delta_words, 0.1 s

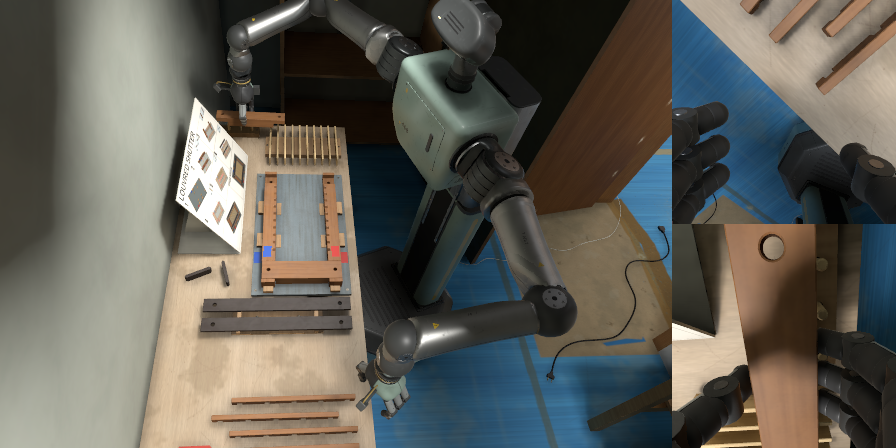R -224 1175 1313, -1 100 -1, -5 1 100, 34, tips 0 -26 144, 23 26 146, 0 26 146, -23 26 146. L 201 1152 351, 0 100 1, -71 0 71, 72, tips 0 46 145, 23 -44 147, 0 -44 146, -23 -44 147. Base. Camera 1289, 7 81 59, 100 -9 0

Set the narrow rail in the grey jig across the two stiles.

R right 57 up 6 near 12 tipaway 0 close 15t500528488i500483495m500483495r500483495 L right 0 close 1t500500500i500499500m500500500r500499500 B500500500
